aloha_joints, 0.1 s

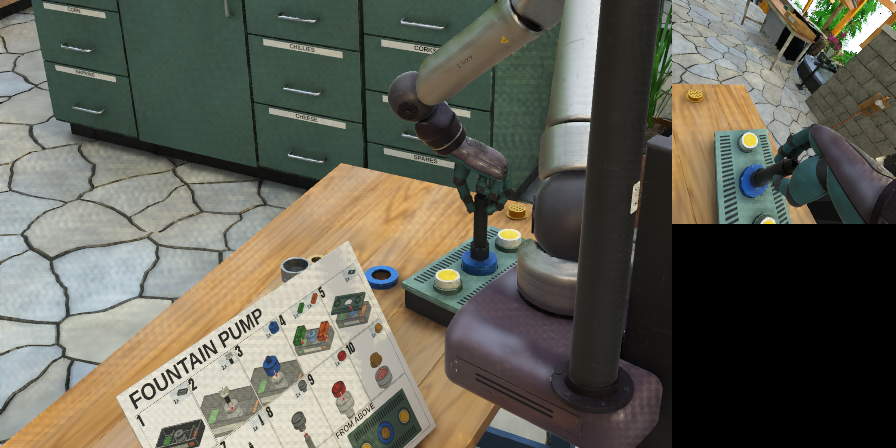R joints 58 48 48 107 114 -81 -23, 382 -246 173, 1 0 -100, -69 -72 0, 13, tips 14 32 123, 24 60 125, 5 60 125, -11 42 56, -22 42 51. Torso joints 742. Base. Camera -495 982 1017, 61 -61 -50, -73 -68 -4
[1.021, 0.829, 0.844, 1.866, 1.986, -1.419, -0.399, 0.14, 0.014, 0.032, 0.123, 0.024, 0.060, 0.125, 0.005, 0.060, 0.125, -0.011, 0.042, 0.056, -0.022, 0.042, 0.051, 0.742, 0.000, 0.000, 0.000]

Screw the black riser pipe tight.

[0.992, 0.916, 0.782, 1.644, 2.292, -1.565, -0.096, 0.00, 0.019, 0.060, 0.111, 0.022, 0.046, 0.120, 0.005, 0.047, 0.119, -0.011, 0.043, 0.056, -0.022, 0.042, 0.051, 0.742, 0.000, 0.000, 0.000]
